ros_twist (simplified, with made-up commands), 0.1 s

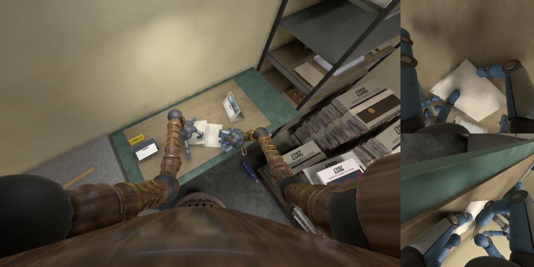R 555 -140 21, 10 76 -64, 32 58 75, 11, tips 0 4 175, 34 0 132, 0 34 132, -34 0 132. L 576 50 34, -3 -31 -95, 10 94 -31, 61, tips 0 42 171, 146 0 157, 0 -38 169, -147 0 157. Camera 95 0 1100, 43 0 -90, 0 -100 0

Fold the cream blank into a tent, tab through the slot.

right_twist: {linear: {x: 0.000, y: 0.002, z: 0.000}, angular: {x: 0.00, y: 0.00, z: 0.00}}
right_gripper: {position: 0.049}
right_thumb: {thumb_x: 0.000, thumb_y: 0.000, thumb_z: 0.000}
right_index: {index_x: 0.000, index_y: 0.000, index_z: 0.000}
right_middle: {middle_x: 0.000, middle_y: 0.000, middle_z: 0.000}
right_ring: {ring_x: 0.000, ring_y: 0.000, ring_z: 0.000}
left_twist: {linear: {x: -0.003, y: -0.020, z: 0.113}, angular: {x: -0.37, y: 0.02, z: 0.01}}
left_gripper: {position: 0.046}
left_thumb: {thumb_x: 0.000, thumb_y: -0.013, thumb_z: -0.008}
left_index: {index_x: 0.000, index_y: 0.000, index_z: 0.000}
left_middle: {middle_x: 0.000, middle_y: 0.000, middle_z: 0.000}
left_ring: {ring_x: 0.000, ring_y: 0.000, ring_z: 0.000}
